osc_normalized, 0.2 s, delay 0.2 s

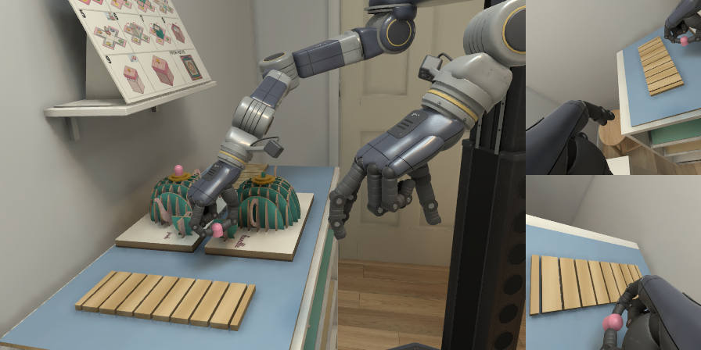R 608 59 92, 0 0 -100, 94 34 0, 7, tips 18 31 107, 18 61 108, 6 45 63, -10 42 56, -22 42 51. L 435 361 223, 0 -1 -100, -99 17 0, 96, tips 15 12 123, 24 -105 125, 6 -106 126, -10 -40 66, -21 -39 60. Base. Camera 682 743 436, -23 -92 -32, -96 26 -6

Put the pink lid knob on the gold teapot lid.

[-0.135, -0.169, 0.063, 0.000, 0.000, 0.000, 1.00, 0.000, 0.000, 0.000, 0.000, 0.000, 0.000, 0.000, 0.000, 0.000, 0.000, 0.000, 0.000, 0.000, 0.000, 0.000, -0.001, -0.002, 0.001, 0.000, 0.000, 0.000, -1.00, 0.000, 0.000, 0.000, 0.000, 0.000, 0.000, 0.000, 0.000, 0.000, 0.000, 0.000, 0.000, 0.000, 0.000, 0.000, 0.000, 0.000, 0.000]
